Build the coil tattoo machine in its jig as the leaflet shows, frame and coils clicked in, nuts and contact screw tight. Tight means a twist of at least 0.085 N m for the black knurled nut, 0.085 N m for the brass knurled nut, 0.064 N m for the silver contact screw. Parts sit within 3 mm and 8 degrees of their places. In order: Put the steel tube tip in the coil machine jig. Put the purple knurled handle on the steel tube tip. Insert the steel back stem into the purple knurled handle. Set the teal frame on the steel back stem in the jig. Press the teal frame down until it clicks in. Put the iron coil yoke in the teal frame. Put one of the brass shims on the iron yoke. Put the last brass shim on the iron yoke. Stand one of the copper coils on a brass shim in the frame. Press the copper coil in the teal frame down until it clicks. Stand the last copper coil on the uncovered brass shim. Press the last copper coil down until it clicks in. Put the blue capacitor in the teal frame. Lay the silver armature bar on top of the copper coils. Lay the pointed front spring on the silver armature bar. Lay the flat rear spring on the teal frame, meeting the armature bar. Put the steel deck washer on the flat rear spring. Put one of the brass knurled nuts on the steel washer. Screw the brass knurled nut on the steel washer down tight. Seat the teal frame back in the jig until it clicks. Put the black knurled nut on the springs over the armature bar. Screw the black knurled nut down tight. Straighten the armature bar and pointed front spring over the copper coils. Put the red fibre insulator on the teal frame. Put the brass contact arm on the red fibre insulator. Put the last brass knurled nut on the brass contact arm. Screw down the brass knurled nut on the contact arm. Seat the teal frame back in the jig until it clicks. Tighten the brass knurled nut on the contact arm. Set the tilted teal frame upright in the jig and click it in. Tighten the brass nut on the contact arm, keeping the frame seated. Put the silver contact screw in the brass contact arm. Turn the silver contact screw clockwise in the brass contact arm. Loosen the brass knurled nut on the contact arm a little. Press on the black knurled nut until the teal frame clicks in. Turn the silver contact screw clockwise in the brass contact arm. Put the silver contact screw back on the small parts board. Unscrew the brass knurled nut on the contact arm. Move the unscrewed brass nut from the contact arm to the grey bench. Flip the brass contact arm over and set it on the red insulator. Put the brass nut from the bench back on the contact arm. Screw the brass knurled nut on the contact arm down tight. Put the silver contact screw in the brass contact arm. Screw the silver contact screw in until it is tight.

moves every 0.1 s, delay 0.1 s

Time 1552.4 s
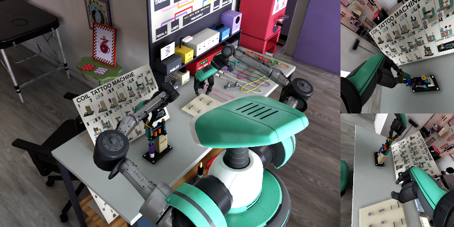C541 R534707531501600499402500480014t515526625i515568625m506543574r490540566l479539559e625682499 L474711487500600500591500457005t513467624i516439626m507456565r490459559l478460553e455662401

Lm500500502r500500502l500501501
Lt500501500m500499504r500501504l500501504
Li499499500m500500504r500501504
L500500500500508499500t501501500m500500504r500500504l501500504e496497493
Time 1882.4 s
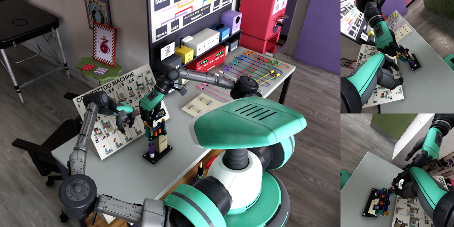C541 R477709483497600497420496440000t505538624i525555625m506544572r490541564l479541557e575688513 L455702467500600499440499420012t515472624i515434626m507457574r490459566l479461559e438671368

Rt507504499
Rt507505499i496496498
Rt508505498i496495497
Rt509505498i496495497
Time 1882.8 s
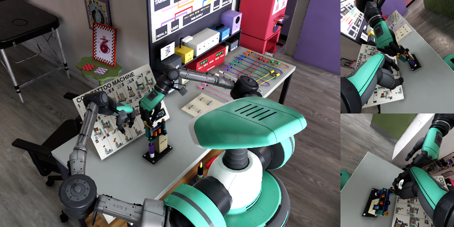C541 R477709483497600497420496440000t507536625i523557626m506544572r490541564l479541557e575688513 L455702467500600499440499420012t515472624i515434626m507457574r490459566l479461559e438671368

Rt509506498i496494498
Rt508507498i496493498
Rt507508498
Rt504500500i498501500
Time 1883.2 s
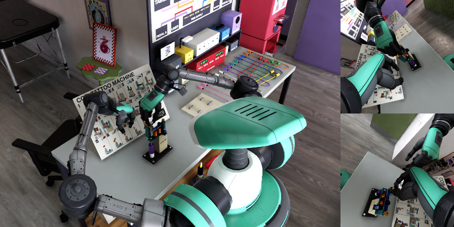C541 R477709483497600497420496440003t513534625i517560626m506544572r490541564l479541557e575688513 L455702467500600499440499420012t515472624i515434626m507457574r490459566l479461559e438671368

Rt502497500i499503500
Rt501495500i499505500
Rt499496499i501504499
Rt493499500i506502500
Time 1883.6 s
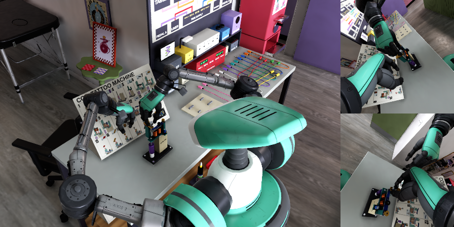C541 R477709483497600497420496440008t516530625i515563626m506544572r490541564l479541557e575688513 L455702467500600499440499420012t515472624i515434626m507457574r490459566l479461559e438671368

Rt489503500i511498500
Rt487506500i511494500
Rt493507499i507493499
Rt500508499i501492499
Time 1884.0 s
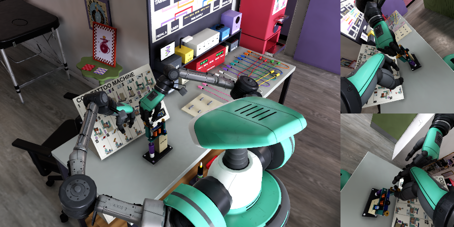C541 R477709483497600497420496440003t502534625i528559626m506544572r490541564l479541557e575688513 L455702467500600499440499420012t515472624i515434626m507457574r490459566l479461559e438671368

Rt506509499i496491498
Rt508509499i495491498
Rt507504500i496495499
Rt507504500
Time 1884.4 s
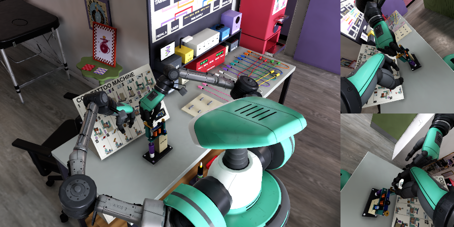C541 R477709483497600497420496440000t505538624i525555626m506544572r490541564l479541557e575688513 L455702467500600499440499420012t515472624i515434626m507457574r490459566l479461559e438671368

Rt507504499i496496498
Rt508504499i496495498
Rt509505498i495495497
Rt509506498i495494498
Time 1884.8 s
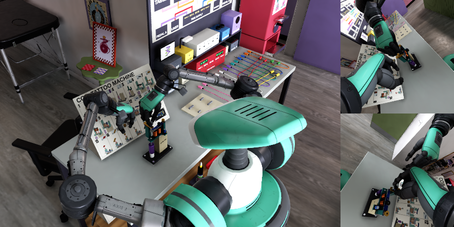C541 R477709483497600497420496440001t508535625i521558626m506544572r490541564l479541557e575688513 L455702467500600499440499420012t515472624i515434626m507457574r490459566l479461559e438671368

Rt509507497i496494497
hold
Rt506509497
Rt503498500i499502500
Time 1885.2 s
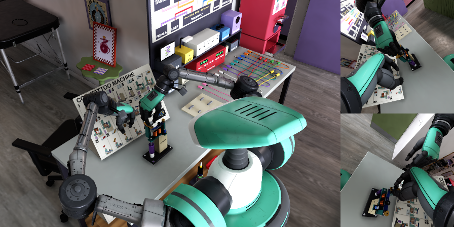C541 R477709483497600497420496440003t514534624i516560626m506544572r490541564l479541557e575688513 L455702467500600499440499420012t515472624i515434626m507457574r490459566l479461559e438671368

Rt502495500i499505500
Rt501495500
Rt495497500i503503500
Rt490501500i509499500
